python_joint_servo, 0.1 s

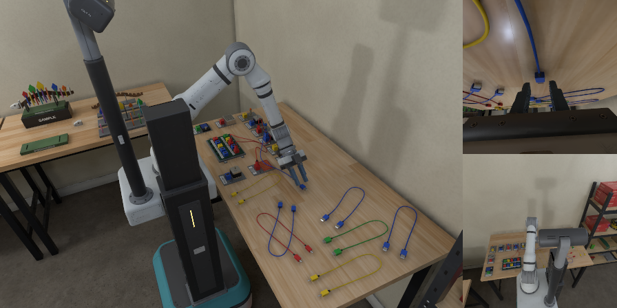R joints 102 47 114 -87 40 150, -191 -480 33, -68 -8 -73, 13 -99 -1, 31. Torso joints 497. Base. Camera -989 101 910, 76 -27 -60, -38 -92 -7
arm.servo_j([1.784, 0.813, 1.995, -1.524, 0.699, 2.624])
arm.gripper.move(0.031)
torso.move(0.497)
base.move(0.000, 0.000, 0.000)

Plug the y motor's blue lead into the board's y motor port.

arm.servo_j([1.769, 0.855, 1.996, -1.601, 0.735, 2.719])
